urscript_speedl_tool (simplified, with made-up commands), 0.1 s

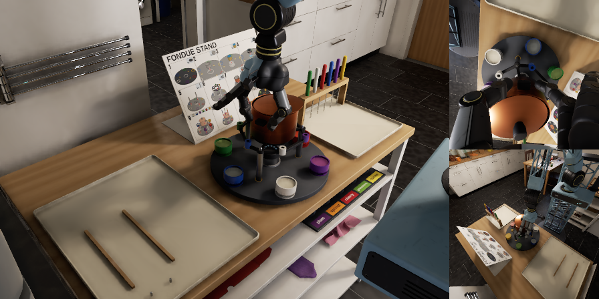R 97 521 891, -4 100 3, -82 -5 57, 44, tips 0 -35 176, 30 119 162, 0 32 178, -30 123 158. Camera 727, 0 57 82, 100 0 0

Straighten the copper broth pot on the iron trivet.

speedl(in_tool([0.000, 0.000, 0.000, 0.00, 0.00, 0.00]), a=5)
rq_move(181)
set_thumb([0.000, 0.000, 0.000])
set_index([0.000, 0.019, -0.021])
set_middle([0.000, 0.000, 0.000])
set_ring([0.000, 0.000, 0.000])
